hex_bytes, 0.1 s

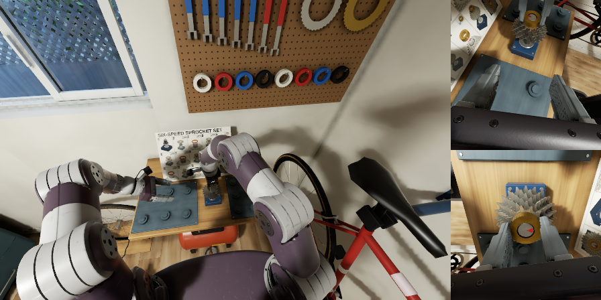R -68 722 454, 0 100 1, -33 0 94, 40. L -251 663 392, 72 65 26, 33 1 -94, 72. Base. Camera 845, 0 72 70, 100 0 0

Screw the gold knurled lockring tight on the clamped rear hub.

7FF80C8018087EC96DA268008008008008008003BA800800800
